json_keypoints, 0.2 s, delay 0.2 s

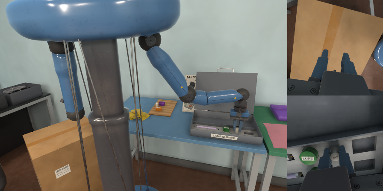R 71 -731 35, 0 0 -100, -40 -91 0, 20. L 442 335 98, 30 9 -95, -71 -64 -28, 31. Base. Camera -852 -120 647, 94 -5 -35, -7 -100 -6
{"right": {"points": [71.6, -731.4, 154.6, 79.5, -712.9, 34.7, 63.4, -749.2, 34.6]}, "left": {"points": [406.5, 324.9, 212.1, 424.2, 318.9, 90.9, 460.4, 351.6, 105.2]}, "base": [0.0, 0.0, 0.000]}

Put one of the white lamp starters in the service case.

{"right": {"points": [71.5, -731.3, 154.3, 82.5, -706.1, 34.3, 60.4, -756.1, 34.2]}, "left": {"points": [406.6, 324.9, 212.0, 424.4, 318.9, 90.8, 460.6, 351.6, 105.1]}, "base": [-0.2, -0.1, 0.000]}
